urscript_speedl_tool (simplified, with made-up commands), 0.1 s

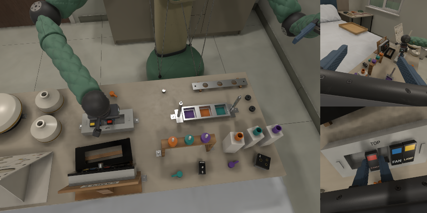R -213 780 366, -2 98 21, -99 0 -12, 23. L 424 406 392, -78 18 -60, -60 5 79, 110. Camera 835, 0 88 48, 100 0 0

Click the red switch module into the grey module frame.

right: speedl(in_tool([0.007, -0.009, 0.009, 0.00, 0.00, 0.00]), a=5)
right: rq_move(255)
left: speedl(in_tool([-0.003, -0.004, 0.005, 0.00, 0.00, 0.00]), a=5)
left: rq_move(0)
